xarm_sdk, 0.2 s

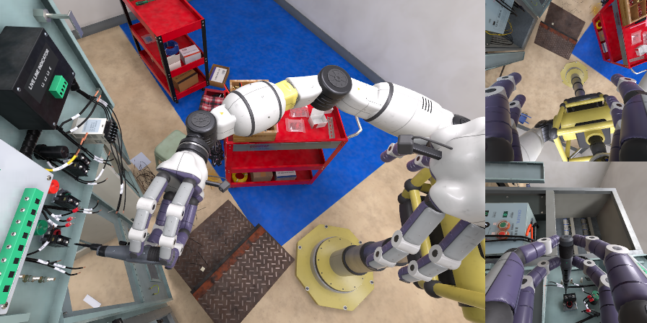R 931 200 1412, 8 99 12, -1 -12 99, 23, tips 29 -24 233, 29 25 234, -29 25 234, -29 -25 234. L 463 69 1502, 0 0 -100, -25 -97 0, 202, tips 29 117 235, 29 -117 235, -29 -117 235, -29 117 235. Camera 783 249 1960, -1 -46 -89, -99 -12 7
right.set_servo_cartesian([931.0, 200.3, 1412.4, 83.1, -0.1, 175.3])
right.set_gripper_position(97)
right.move_thumb(29.4, -23.8, 233.5)
right.move_index(29.5, 24.9, 233.8)
right.move_middle(-29.5, 24.9, 234.0)
right.move_ring(-29.5, -24.8, 233.8)
left.set_servo_cartesian([462.7, 68.8, 1501.6, 180.0, 0.0, -14.3])
left.set_gripper_position(850)
left.move_thumb(29.5, 116.8, 234.6)
left.move_index(29.5, -116.7, 234.6)
left.move_middle(-29.5, -116.7, 234.6)
left.move_ring(-29.5, 116.8, 234.5)

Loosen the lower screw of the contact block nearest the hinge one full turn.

right.set_servo_cartesian([932.9, 200.4, 1409.1, 97.1, 2.8, 175.1])
right.set_gripper_position(36)
right.move_thumb(29.2, -1.9, 223.7)
right.move_index(30.5, -6.1, 220.8)
right.move_middle(-29.5, -6.9, 220.1)
right.move_ring(-29.5, 6.4, 220.8)
left.set_servo_cartesian([462.4, 69.1, 1501.8, 180.0, 0.0, -14.3])
